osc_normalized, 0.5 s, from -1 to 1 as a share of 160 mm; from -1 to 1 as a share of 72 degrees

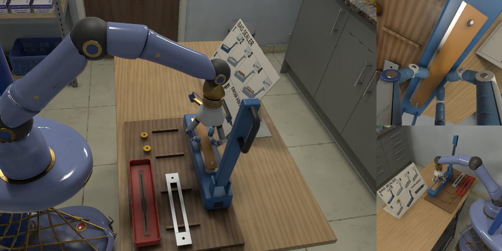R 574 202 91, 1 -3 -100, 93 37 0, 34, tips 0 -30 134, 18 13 131, -18 13 131. Base. Camera 619 -518 818, -11 72 -68, 97 21 7

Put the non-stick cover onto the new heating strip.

[0.001, 0.000, -0.039, 0.000, 0.000, 0.000, 0.55, 0.000, -0.044, 0.021, 0.003, 0.018, 0.008, -0.003, 0.025, 0.006, 0.000, 0.000, 0.000]
